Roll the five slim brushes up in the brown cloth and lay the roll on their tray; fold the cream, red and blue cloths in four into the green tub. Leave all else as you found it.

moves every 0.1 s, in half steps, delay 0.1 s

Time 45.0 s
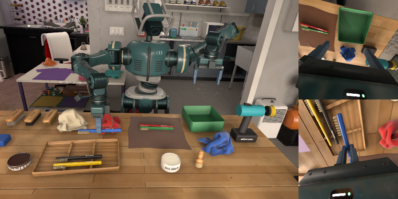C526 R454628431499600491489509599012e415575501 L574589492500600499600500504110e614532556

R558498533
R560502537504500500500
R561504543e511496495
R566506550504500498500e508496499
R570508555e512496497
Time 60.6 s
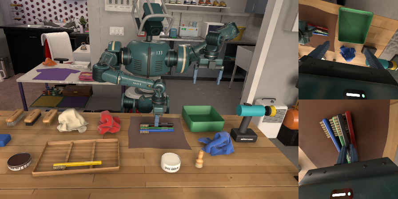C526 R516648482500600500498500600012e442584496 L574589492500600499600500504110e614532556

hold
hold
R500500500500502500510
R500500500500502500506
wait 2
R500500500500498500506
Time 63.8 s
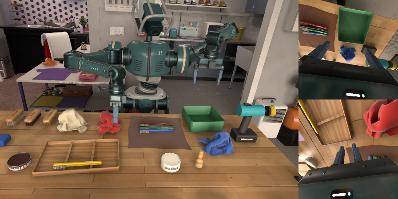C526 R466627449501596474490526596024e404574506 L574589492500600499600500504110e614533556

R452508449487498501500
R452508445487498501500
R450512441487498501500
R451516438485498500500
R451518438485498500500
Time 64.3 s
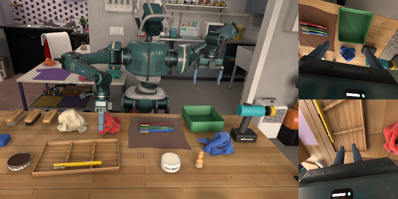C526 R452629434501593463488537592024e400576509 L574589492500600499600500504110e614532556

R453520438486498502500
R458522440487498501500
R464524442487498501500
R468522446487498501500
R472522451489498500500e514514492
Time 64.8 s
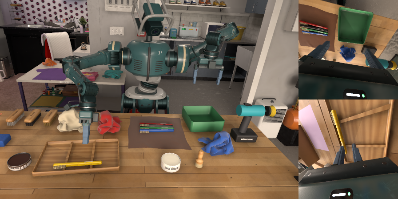C526 R441635417501588452486548587024e401581508 L574589492500600499600500504110e614532556

R479522457e518510492
R488524464496500500500e523512488
R494522472496500500500
R497522479
R500522485
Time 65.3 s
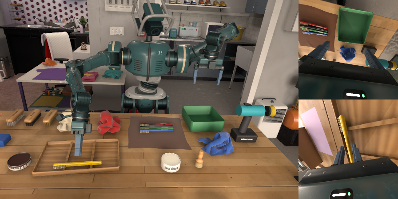C526 R437642407502585447485552584024e406585505 L574589492500600499600500504110e614532556

R501522488
R500516491
hold
hold
hold
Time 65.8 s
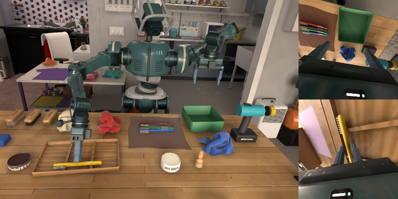C526 R437646405502585447485552584024e410588504 L574589492500600499600500504110e614532556

hold
R500500500
R501504497
R502508495
R501510493
R501508493
R502508495
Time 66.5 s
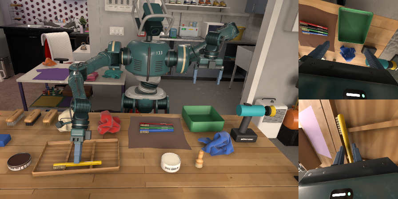C526 R437647404502585447485552584024e411589503 L574589492500600499600500504110e614532556

R500510496
R500510496
hold
hold
hold
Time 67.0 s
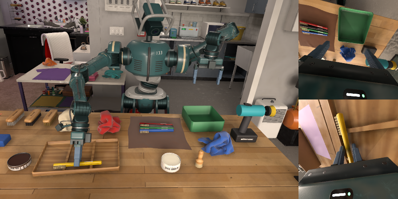C526 R437649403502585447485552584024e413590502 L574589492500600499600500504110e614532556

R498500501500500500483
hold
R500500500
hold
hold
hold
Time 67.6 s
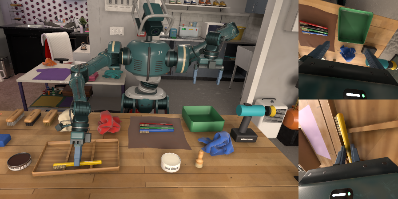C526 R437649403502585447485552584017e413590502 L574589492500600499600500504110e614532556

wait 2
R500488500
R501476502
R502466504
R502462505
R502462505
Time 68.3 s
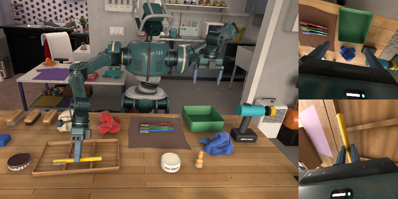C526 R437644403502585447485553584017e412588503 L574589492500600499600500504110e614532556

R503464507
R509468511504500500500
R516472517513500501500
R526474526522502501500
R534472533529502501500e535470485 Le500498500
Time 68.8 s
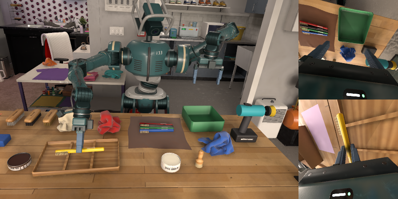C526 R440635407501588453485547587017e411583503 L574589492500600499600500504110e614532556

R542474541533502501500
R549476546537502499500
R553480551537502499500
R554484553533504501500
R554488553527504501500
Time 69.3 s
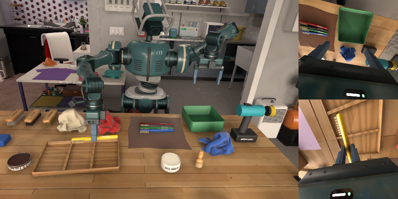C526 R453628419501599483487517598017e423577498 L574589492500600499600500504110e614532556

R554492553520502500500
R555498555511502500500
R555502557506504499500e483494505
R559504564
R564506570504504500500
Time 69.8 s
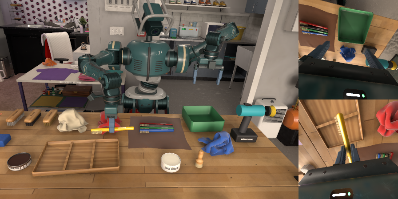C526 R468627434500600496490504599017e425575498 L574589492500600499600500504110e614532556

R569508577
R569510579504504498500
R569512579504504498500
R571514578e517500495
R570514574502502499500e522496495
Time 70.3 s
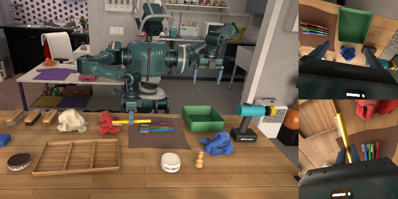C526 R486630456500600498494502600017e423576498 L574589492500600499600500504110e614532556

R566514571502504499500
R560516563
R555514555
R547516543502500499500
R540518531
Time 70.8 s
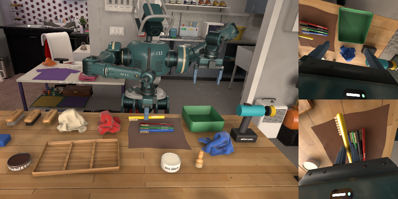C526 R503634473500600499495501600017e430577497 L574589492500600499600500504110e614533556

R533520520
R529522516
R525526513
R524530509
R520530506
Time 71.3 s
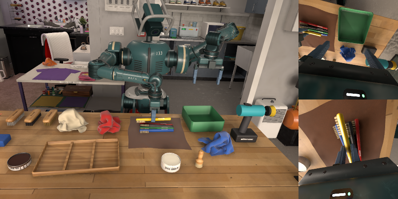C526 R511640479500600500496500600017e437580496 L574589492500600499600500504110e614533556

R518528507500502500500
R513524505
R511518504
R506510504
R503504501
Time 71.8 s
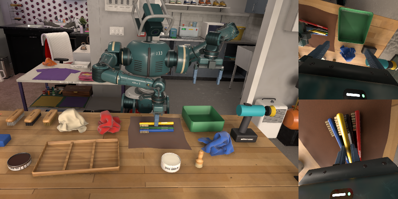C526 R515646480500600500496500600017e442584496 L574589492500600499600500504110e614533556

hold
hold
hold
hold
R500502500
R499508498
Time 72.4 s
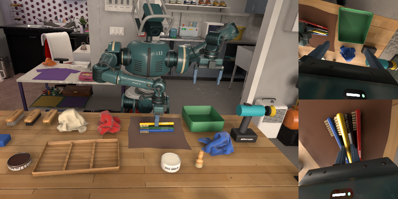C526 R516647480500600500496500600017e442585496 L574589492500600499600500504110e614533556

R499512498
R500496500
hold
hold
hold
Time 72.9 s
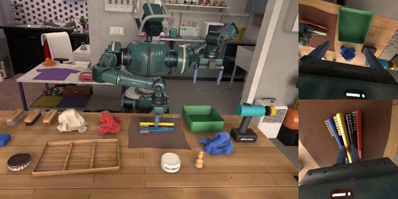C526 R515647480500600500496500600017e442585496 L574589492500600499600500504110e614533556

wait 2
R500502500
R500504500
R500506500
R500508500
R500506500
hold
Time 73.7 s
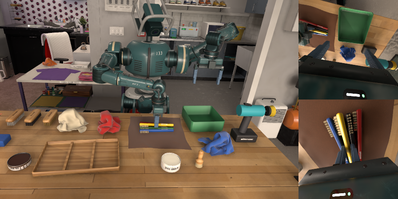C526 R515648480500600500496500600017e442586496 L574589492500600499600500504110e614533556

hold
R500500500500500500510
R500500500500500500505
hold
hold
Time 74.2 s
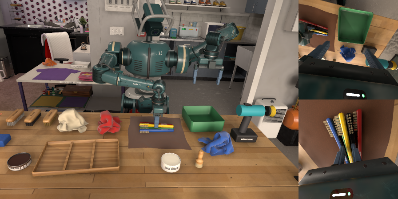C526 R515648480500600500496500600021e442586496 L574589492500600499600500504110e614533556

R500500500500500500505
hold
hold
hold
R500494500
R500480500
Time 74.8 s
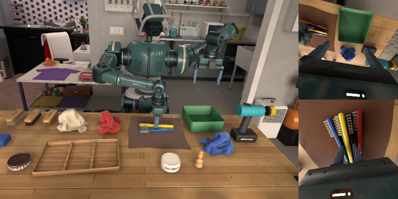C526 R515648480500600500496500600026e442586496 L574589492500600499600500504110e614533556

R498466501500500500504
R495460504
R494464507
R494474507500502500500
R492484506500506500500
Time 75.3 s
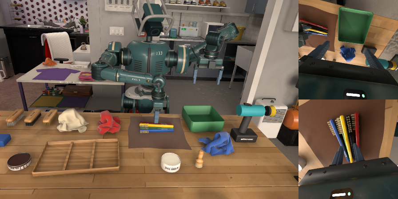C526 R515640481500600500496500600030e441582496 L574589492500600499600500504110e614533556

R491490508500510500500
R490490511500512500500
R486490513502516499500
R484490514502520499503
R482490514500524500500
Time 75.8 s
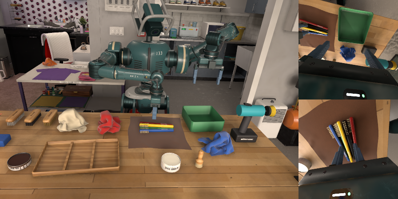C526 R512637483500600500506500600030e437580496 L574589492500600499600500504110e614533556

R481492517500526500500e479490503
R481492517500528500500e479490503
R479492518501530502500e484490503
R478494520501532502500
R478494520500532500500
